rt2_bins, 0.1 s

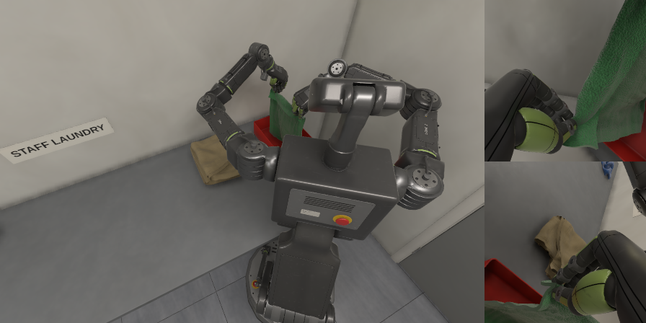R 410 104 320, 19 17 -97, -69 73 -1, 0, tips 16 39 125, 22 51 126, 4 51 126, -13 47 122, -27 48 109. L 564 233 321, 22 16 -96, -29 95 9, 0, tips 18 -46 122, 16 -60 127, 3 -51 124, -13 -48 122, -27 -50 109. Base. Camera -408 115 973, 61 19 -77, 25 -97 -4

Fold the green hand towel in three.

0 128 128 128 128 128 128 255 128 128 128 128 128 128 128 128 128 128 128 128 128 128 128 128 128 127 128 128 129 255 128 128 128 128 128 128 128 128 128 128 128 128 128 128 128 128 128 128
